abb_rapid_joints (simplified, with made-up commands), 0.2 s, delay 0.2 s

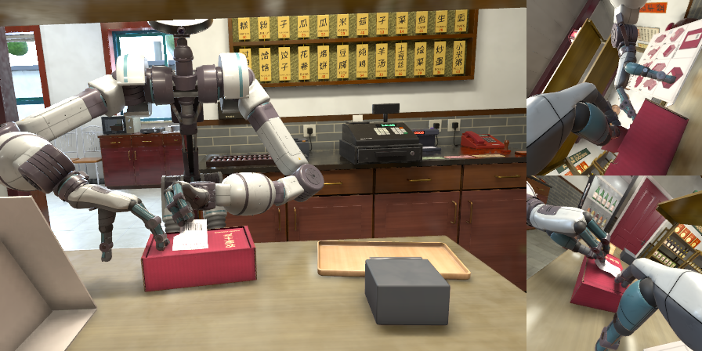R joints 78 47 -66 88 104 -47 -48, 767 -139 74, 10 24 -97, 33 91 26, 119, tips 21 -14 152, 30 130 154, 6 130 154. L joints 46 29 -61 112 -60 -51 58, 712 -23 108, 92 11 -37, -37 48 -79, 0, tips 21 -53 152, 30 -66 154, 6 -64 152. Torso joints 499. Base. Camera 1620 1 386, -96 18 -19, 19 98 -4
T_ROB_R: MoveAbsJ [77.9,47.4,-65.9,88.3,104.4,-47.1,-48.0], v10, fine, tool0;
T_ROB_R: g_MoveTo 119.0;
T_ROB_R: Set_thumb [21.3,-13.8,151.8];
T_ROB_R: Set_index [30.1,129.6,153.6];
T_ROB_R: Set_middle [5.7,130.4,154.1];
T_ROB_L: MoveAbsJ [46.0,28.9,-60.8,112.3,-60.4,-51.5,58.2], v10, fine, tool0;
T_ROB_L: g_MoveTo 0.0;
T_ROB_L: Set_thumb [21.1,-52.7,152.1];
T_ROB_L: Set_index [29.7,-65.9,153.8];
T_ROB_L: Set_middle [6.5,-64.5,152.4];
Set_torso [499.3];
Set_base [0.0,0.0,0.0];

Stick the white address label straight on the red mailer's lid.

T_ROB_R: MoveAbsJ [79.7,46.3,-66.2,88.7,103.1,-48.6,-45.2], v100, fine, tool0;
T_ROB_R: Set_thumb [21.4,-13.9,151.8];
T_ROB_R: Set_index [30.1,129.9,153.1];
T_ROB_R: Set_middle [5.8,128.4,155.4];
T_ROB_L: Set_thumb [25.8,-65.0,147.9];
T_ROB_L: Set_index [29.4,-55.3,149.8];
T_ROB_L: Set_middle [6.6,-61.9,150.9];
